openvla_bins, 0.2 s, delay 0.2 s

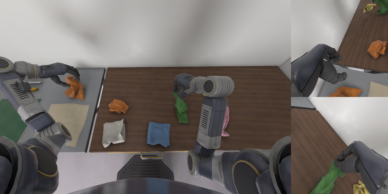R 159 -32 603, -5 44 90, -39 -84 39, 0, tips 18 44 124, 22 51 126, 8 53 127, -13 47 121, -28 49 109. L -371 -79 606, 19 39 90, -75 65 -12, 40, tips 15 -19 125, 21 -74 126, 4 -75 125, -12 -75 122, -28 -77 109. Base. Head 0 57. Camera 1471, 0 -54 -84

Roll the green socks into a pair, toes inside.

126 120 124 133 128 131 0 128 128 128 128 128 128 128 128 128 128 128 128 128 128 128 128 128 128 128 128 128 104 128 128 128 128 128 128 128 128 128 128 128 128 128 128 128 128 128 128 128 128
